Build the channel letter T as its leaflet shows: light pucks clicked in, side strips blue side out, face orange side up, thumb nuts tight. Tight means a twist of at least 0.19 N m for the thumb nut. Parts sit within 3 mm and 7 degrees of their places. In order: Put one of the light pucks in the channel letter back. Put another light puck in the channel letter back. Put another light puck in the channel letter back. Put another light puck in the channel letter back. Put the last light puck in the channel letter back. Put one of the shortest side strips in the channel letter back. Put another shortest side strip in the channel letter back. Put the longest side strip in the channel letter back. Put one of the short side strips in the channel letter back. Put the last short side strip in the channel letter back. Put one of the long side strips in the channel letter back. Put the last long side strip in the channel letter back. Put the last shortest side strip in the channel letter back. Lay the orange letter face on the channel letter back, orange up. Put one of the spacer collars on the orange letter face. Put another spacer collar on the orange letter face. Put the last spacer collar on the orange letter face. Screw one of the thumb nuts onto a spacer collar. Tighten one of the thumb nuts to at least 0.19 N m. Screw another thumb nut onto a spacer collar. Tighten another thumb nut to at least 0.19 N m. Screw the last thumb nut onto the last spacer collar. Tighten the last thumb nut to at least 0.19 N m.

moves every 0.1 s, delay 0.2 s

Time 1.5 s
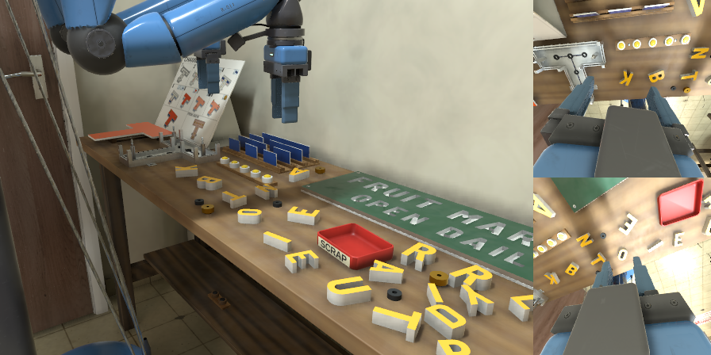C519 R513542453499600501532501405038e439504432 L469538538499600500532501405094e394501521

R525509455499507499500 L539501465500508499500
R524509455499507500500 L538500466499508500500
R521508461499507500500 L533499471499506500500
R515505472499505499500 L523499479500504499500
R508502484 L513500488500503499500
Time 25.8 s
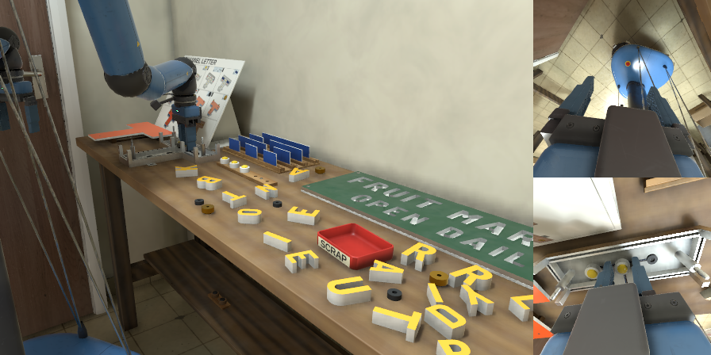C519 R441587583500600500559500419034e425524505 L332566552500600500595500468094e307520478

hold
R500492500
R500483500
R500472499
R503465496
R511469487
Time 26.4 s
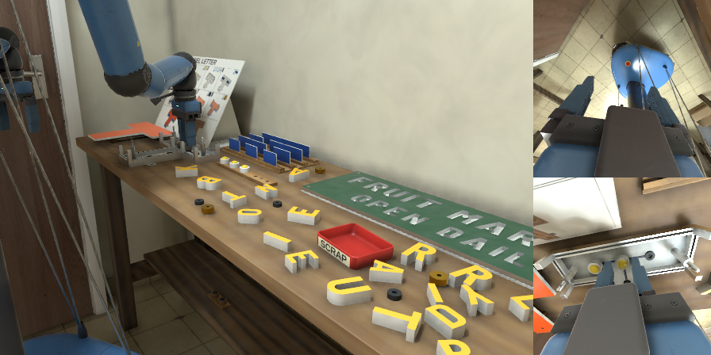C519 R441578583500600500559500419034e425524505 L332566552500600500595500468094e307520478

R519479477
R526491468
R531498462499500500503
R533501460
R533501460
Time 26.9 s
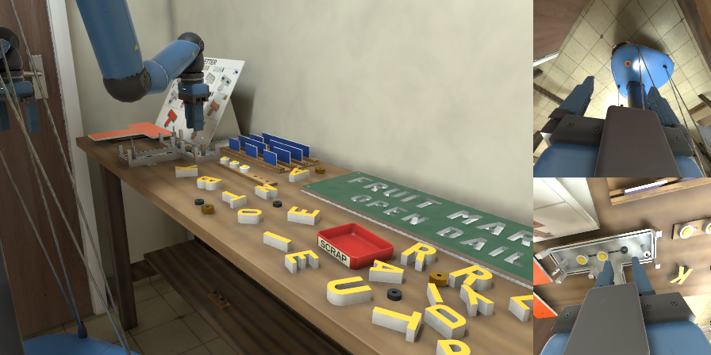C519 R454570568500600500559500419034e427527496 L332566552500600500595500468094e307520478

R533501461
R533501460
R533501460
R533501461500500500504
R533502461
